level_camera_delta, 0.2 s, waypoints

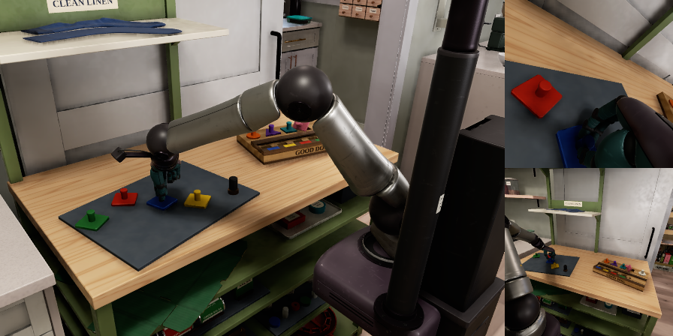R -228 583 988, 0 100 3, -23 -3 97, 9, tips 14 36 124, 24 59 125, 6 59 125, -9 40 59, -21 40 53. Base. Camera 625, 1 45 89, 100 -2 0

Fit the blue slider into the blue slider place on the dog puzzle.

R512464510500500500491t502509497i499493498m500497499r499501498l500501498 B500501500
